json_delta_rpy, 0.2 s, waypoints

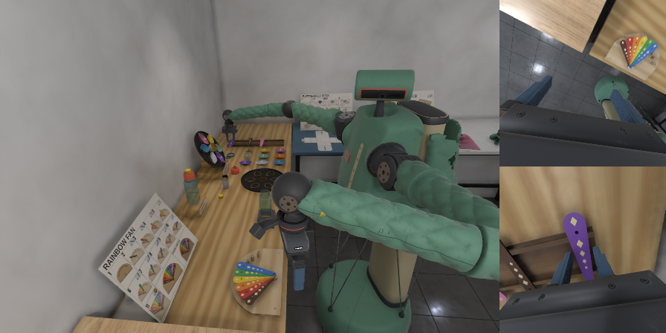R 686 -1008 34, 0 0 -100, 97 -23 0, 38. L 556 613 383, 0 0 -100, 0 -100 0, 110. Base. Camera 668 1115 934, -5 -88 -47, -99 9 -7

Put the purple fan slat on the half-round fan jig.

{"right": {"position": {"x": 0.3, "y": -0.1, "z": -5.1}, "rotation": {"roll": 0.0, "pitch": 0.0, "yaw": 0.1}}, "left": {"position": {"x": 0.2, "y": 0.0, "z": -0.2}, "rotation": {"roll": -0.1, "pitch": 0.0, "yaw": 0.0}}, "base": {"forward": 0.0, "left": 0.1, "turn_left": 0.0}}
